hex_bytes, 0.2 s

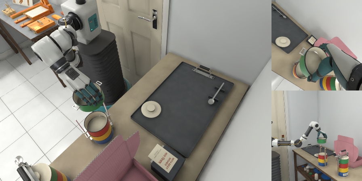R -245 526 426, 0 100 0, 83 0 -56, 96, tips 15 -13 121, 21 115 118, 4 115 120, -13 112 118, -28 106 100. Base. Camera 1649, -7 77 63, 100 9 0

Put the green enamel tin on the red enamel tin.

8077E17EA800800800000800800800800800800800800800800800800800800800800800800
